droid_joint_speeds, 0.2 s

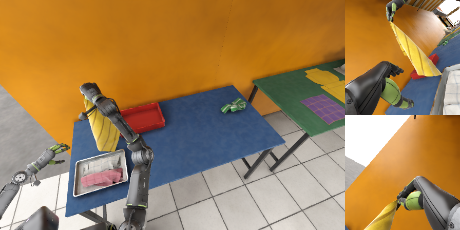R joints 96 22 -37 69 55 -54 9, 680 -110 1348, 70 37 -61, 54 28 79, 0, tips 15 42 125, 22 48 125, 7 48 126, -12 47 122, -28 49 109. L joints 56 52 -51 94 115 -26 -44, 594 146 992, 44 -55 -71, -44 55 -71, 83, tips 15 3 124, 21 -95 127, 4 -96 125, -12 -97 121, -27 -95 107. Torso joints 354. Base. Camera -91 -360 1909, 64 -19 -74, -30 -95 -2

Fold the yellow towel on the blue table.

[0.00, 0.01, 0.01, 0.00, 0.01, 0.00, -0.01, 1.00, 0.000, 0.000, 0.000, 0.000, 0.000, 0.000, 0.000, 0.000, 0.000, 0.000, 0.000, 0.000, 0.000, 0.000, 0.000, 0.00, 0.00, 0.00, 0.00, 0.00, 0.00, 0.00, 0.14, 0.000, 0.000, 0.000, 0.000, 0.000, 0.000, 0.000, 0.000, 0.000, 0.000, 0.000, 0.000, 0.000, 0.000, 0.000, 0.000, 0.000, 0.000, 0.00]
